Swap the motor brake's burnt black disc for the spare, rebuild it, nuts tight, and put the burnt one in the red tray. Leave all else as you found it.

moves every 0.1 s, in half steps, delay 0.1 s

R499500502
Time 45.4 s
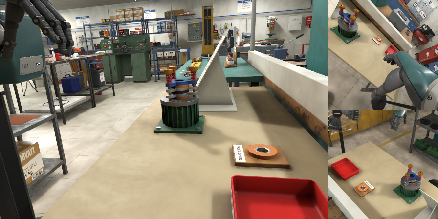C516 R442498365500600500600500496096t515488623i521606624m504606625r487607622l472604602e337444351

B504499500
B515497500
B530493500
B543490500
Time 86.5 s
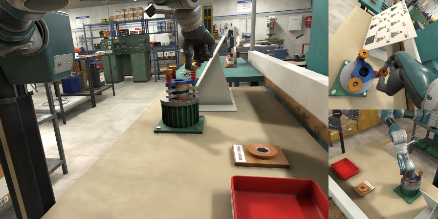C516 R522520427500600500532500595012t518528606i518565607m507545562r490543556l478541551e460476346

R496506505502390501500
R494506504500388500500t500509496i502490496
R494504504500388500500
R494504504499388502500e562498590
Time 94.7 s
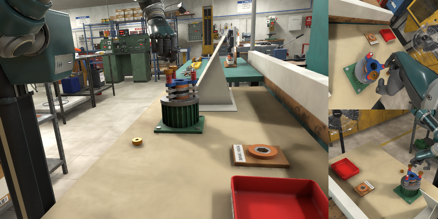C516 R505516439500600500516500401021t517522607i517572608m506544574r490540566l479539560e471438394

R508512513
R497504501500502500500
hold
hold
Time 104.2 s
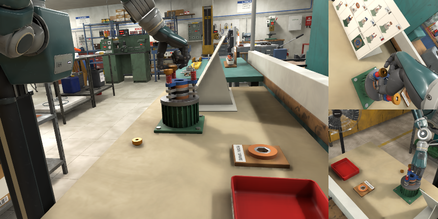C516 R507521439500600501596500529020t517522607i517571608m506543574r490540566l478539559e452427371

R496500505499602502500e562538535
R494500504497616501500
R494500506498618499500t500502500i501497500
R494500506498620499500t500505500i501494500e557528580
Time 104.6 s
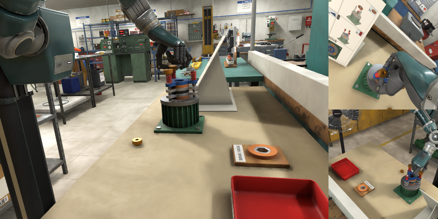C516 R507521439500600501591500458020t517522607i517571608m506543574r490540566l478539559e462431384

R494500504499614502500e560550559
R496502501499576502500i500496500
R495502502497532501500t500499500i500499500
R495500502t501508496i502490495m500500499r500500499l501500499
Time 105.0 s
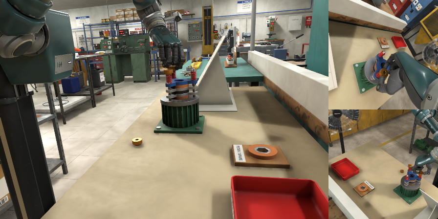C516 R506521440501600500547500412013t517526607i517565608m506543574r490540566l478539559e470437393

Rt502520491i504480488m500500497r500500497l501500497
R499500502500496500500t502522489i504478486
R499498502500460500500t502519492i504481489m500500497r500500497l501500497
R500498500500420500500t502517493i502482491m500500497r500500497
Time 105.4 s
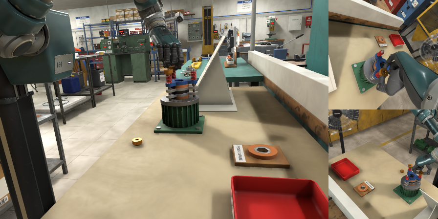C516 R506521440500600500549500413010t517528606i519564608m506543571r490540563l479540557e469437391

R501500498500396500500t502514495i503485493m500500497l501500498
R503500499500390500500t501510496i501488495m500500497r500500497l500500498e467512401
R502500501500390500500t501507497i498491496m500500497l500500498
R501500503500390500500t500505497i500494497m500500497r500501497l500500498e461534395
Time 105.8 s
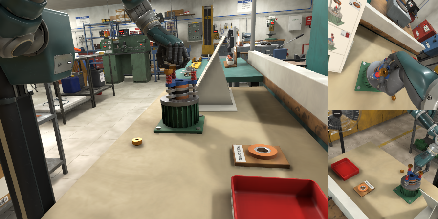C516 R506521439500600500595500468010t518528607i518563608m506543567r490540560l479540554e463439371

R501502503500394500500t500503498i501495498m500500497l500501498
R501502503500400500500t499502498i501496498m500501498
R501502503502408501500t499501499m500501500r500502500l500501500e470540434
R501502503502418501500t499500499i501496499m500500502l500500501
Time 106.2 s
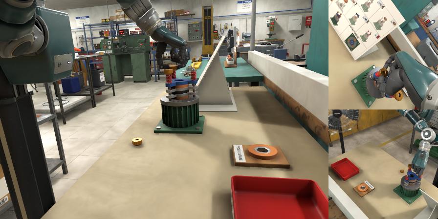C516 R507521440500600499592501540011t519528606i518565608m506544564r490540558l478541552e457447355

R501502503502422501500m500500503r500501502l500500502
R499502504502424501500t498502499i500495498e506580460
R499502504502422501500t499504499i501493498m500501500r499500500l501500500e519610464
R499504504501420503500t499505498i501493497m500500498r500501498l500501498e529620478
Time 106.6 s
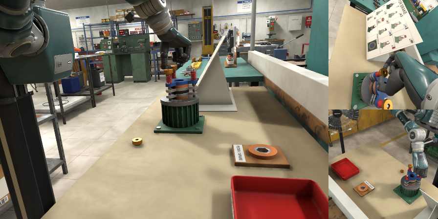C516 R507521440501600499556500583012t518527606i517564608m506544567r490542559l478541554e458462347

R499504504501410503500m500500497e541620504
R499504504501398504500t499503499i501494498r500501498
R496504505501390504500i501495498
R496502505501388503500t499502499
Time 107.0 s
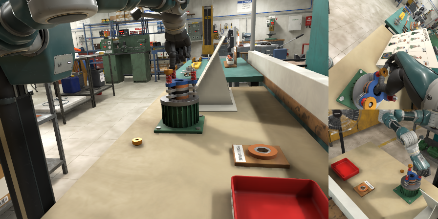C516 R507521440501600499493501600011t518528606i518565608m506544564r490543557l478542552e467480352

R494502504501388503500
R494502506499390502500t498502499m500500501r500500501e558508586
R494502506499390504500i501493498e553494591
R494502504499388502500t499503499m500501500r500500499e548490593
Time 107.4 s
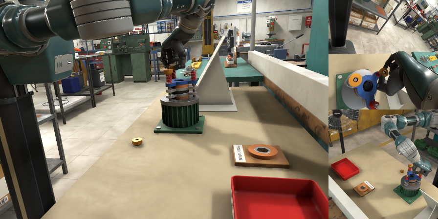C516 R507521441501600501425501566011t518528606i518565608m506544564r490543557l478542552e478482368

R494502504499388502500i501492497m500501499e535470587
R492500504497388501500i501493498e525438585
R495500502497388501500m500500499l500500499e512412581
R495500502497388501500e506422574
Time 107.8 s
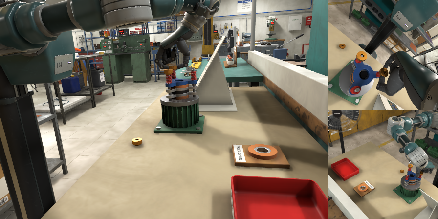C516 R506521441501600501400501493012t518528606i518564608m506545564r490543556l478542552e483471385

R496500501498390499500t499503499i501494498e499434561
R496500501498394499500t499502499i501495498e495446545
R496500501497432501500t499501500i500498500
R497500503497482501500t500499500i500501500
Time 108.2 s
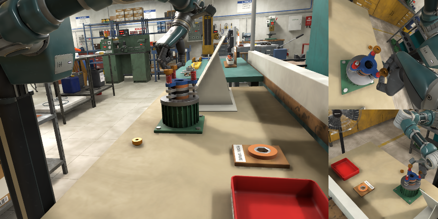C516 R506521440500600501432501426012t518528607i518565608m506545563r490543556l478542551e482460393

R497502501498540499500e501504498
R499502504498584499500t500498500i500502500
R499500502498608499500t500497500i500502500e496510469
R499500502500614500500t499495500i499506500m500500501r500500501l500500501
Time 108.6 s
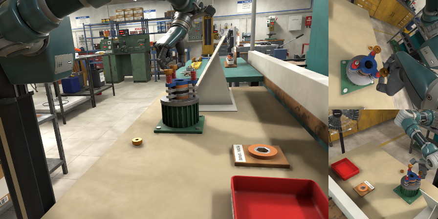C516 R506521441500600500411500454015t518526607i517567608m506545563r490543556l478542551e482462390

R499498502500614500500m500499505r500500503l501498503e483502439
R501498503500614500500t499498500m500500506r500499504l501498505
R501498503500614500500i500500499m500500506r500498506l501497504
R499498502500614500500m500500505r500498505l501499505e465530403
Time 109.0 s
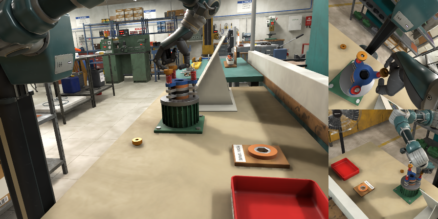C516 R507521441500600499405501531021t517522607i517572608m506545568r490542560l478540555e478462376

R500498500500616500500m500499505r500500503
R503498499502616501500r500500502l500501503e445498410
R502496501501614498500r500500502
R499496502501612498500e434454441
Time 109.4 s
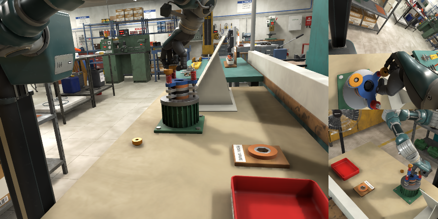C516 R507521440500600499457500590021t517522607i517571607m506544574r490541564l479539559e467462358

R497496501501608498500
R498496499503604499500e440418485
R497496501503590499500
R497496503501570498500
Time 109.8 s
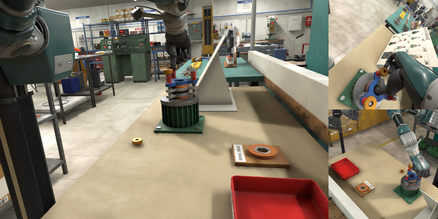C516 R507521440500600500530500595020t517522607i517571607m506544574r490541566l478539560e456446355

R499496504501558498500e466402560
R500498500500554500500
R498498499498552499500e473416577
R496498501498546499500e482452551
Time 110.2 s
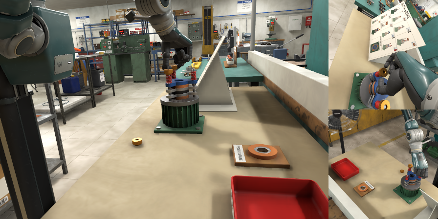C516 R507521440499600500567500575020t517522607i517571607m506544574r490541566l478539560e449427369

R496498501500544500500e491474533
R498498499500542500500e496486522
R499498502500542500500e505496510
R499500504500546500500e513512498
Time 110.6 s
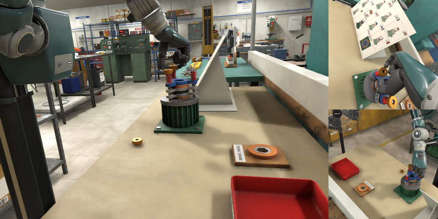C516 R507521439499600500586500551020t517522607i517571607m506544574r490541566l478539560e448423374

R497500503500570500500e532528492
R495500502498596499500e554542502
R497498503499610497500e570546525
R496500505498614499500
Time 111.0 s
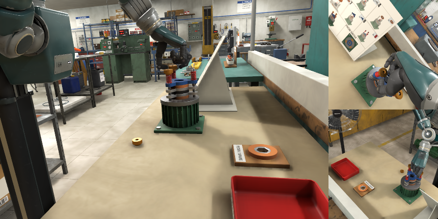C516 R507521439500600500600500499020t517522607i517571607m506544574r490541566l478539560e457430375

R494500504500614500500
R494500506500614500500t500503500i500497500e550522581
R492502504499614502500t501505499i501495500e558550557
R495502502499606502500
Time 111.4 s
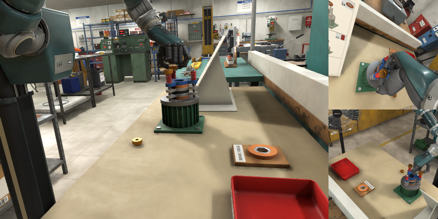C516 R506521440501600501568500427018t517523607i517570607m506544574r490541566l478539560e467435390

R495500502497568501500t500503500i500496500
R494500504t500500499i500498499
Rt501510496i502489495m500500498r500500498l501500498
Rt502521490i504480488m500500497r500500497
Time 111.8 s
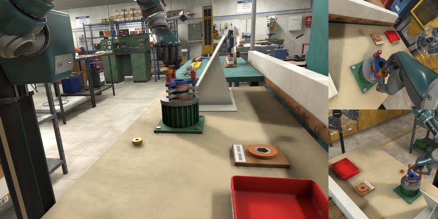C516 R506521440501600500534500406013t517526606i517566607m506544574r490541566l478539560e470437395

Rt503527486i505475483m500500497l501500497
Rt503525488i505477485m500500497r500500497
R501500503500476500500t502524488i503477486m500500497r500500497l500500498
R500500500502434501500t502521490i504479488m500500497l500500498
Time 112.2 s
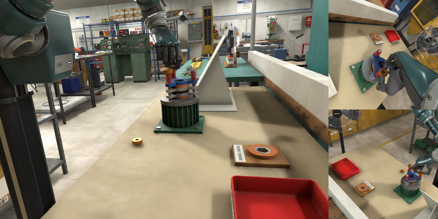C516 R506521440500600500536500407011t517528606i517565607m507544570r490541562l479539556e470437394

R501502498502400501500t502518492i504481490m500500497r500500497l500500498
R503502499500388500500t502515493i503483492m500500497l500501498
R503502499500386500500t501513494i503486493m500500497r500501497l500501498e468514399
R502502501500386500500t501511495i502488494m500500497l500501498
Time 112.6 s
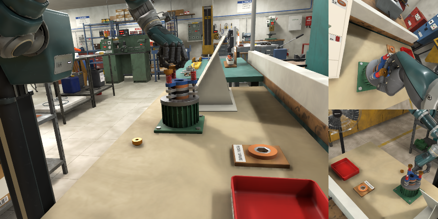C516 R506520439500600500587500450011t517528606i517565608m507544566r490541559l479540554e465438376

R502502501500388500500t501509496i502490495l500501498
R502504501500390500500t500508496i502491496m500501498r499501499e459546401
R501504503500396500500t499506497i501493497l500501499
R501502503501408498500r500501499
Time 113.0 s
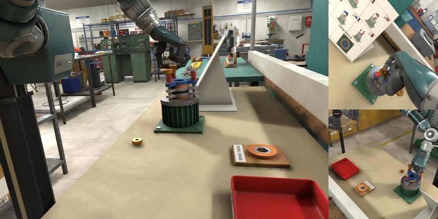C516 R507520439500600500596501527012t519528606i518565607m507544563r490542557l478541551e458446357

R501504503502420501500i501492497r500501499
R499504502502424501500t499507497
R499504504502424501500e506568466
R499504504502424501500e519594471
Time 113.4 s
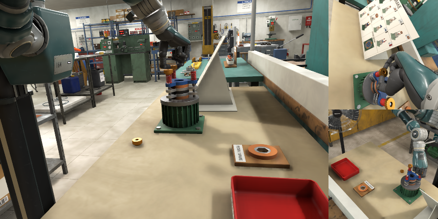C516 R507520440500600500566500575012t518528606i518565607m507545563r490543556l478542551e456456349

R499504504502420501500e531614484
R499506504501410503500e541610504
R499506504501398503500
R498506506501390503500
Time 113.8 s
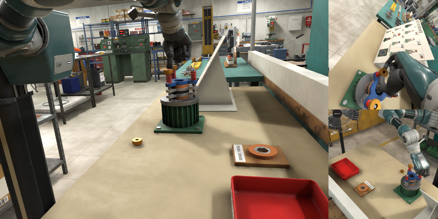C516 R507520440500600500512500599012t518528606i517565607m507545563r490543556l478542551e464475350

R496506505502388501500t499507497i502490496
R496504505502386501500e560526576
R494504504499384502500t499508497e560510589
R494504504499384502500e554498593
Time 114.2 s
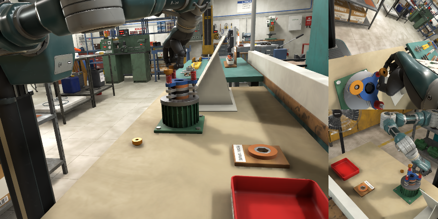C516 R507520441501600501438500578012t518528606i518565608m507545563r490543556l478542551e476480364

R492504504499386502500e546490593
R492504504499386502500e533474586
R492504504500386500500e525446585
R493502502500384500500e510416580
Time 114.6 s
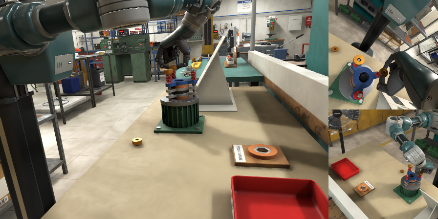C516 R507520441500600501400500509012t517528606i518565607m507545563r490543556l478542551e483474382

R494502500498386499500e502422571
R494502500497386501500e498440559
R496502501497400501500t500505498i501493497e495456538
R496502501497444501500t500501500i500498500
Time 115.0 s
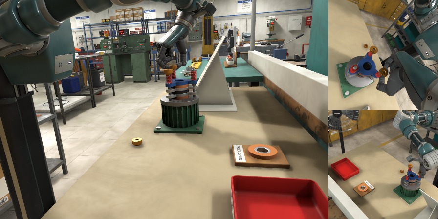C516 R506520441500600501424501435012t517528606i518565607m507545563r490543556l478542551e482460393

R497502501500498500500t500499500i500501500
R497502501500554500500t499498500i500502500e502508494
R499502502500592500500t499497500i500502500
R499500502500610500500t500497500i500502500e496510464
